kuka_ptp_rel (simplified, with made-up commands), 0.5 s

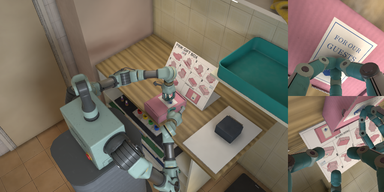R joints 20 23 -36 127 31 -73 18, 531 -55 942, 81 44 -38, 9 56 83, 40, tips 0 -28 146, 24 14 147, -24 14 146. L joints 66 14 -62 73 106 -128 -27, 579 90 886, 0 0 -100, 53 85 0, 0, tips 0 6 146, 6 -3 146, -5 -3 146. Torso joints 387. Base. Camera -193 -695 2191, 39 53 -76, 77 -63 -5

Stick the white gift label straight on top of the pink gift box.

R: PTP_REL {A1 -0.14, A2 0.05, A3 0.02, A4 0.34, A5 -0.07, A6 -0.18, A7 0.08}
R: GRIP(40.5)
L: PTP_REL {A1 0.88, A2 -4.13, A3 -1.81, A4 -1.65, A5 -0.58, A6 0.93, A7 2.49}
L: GRIP(28.5)
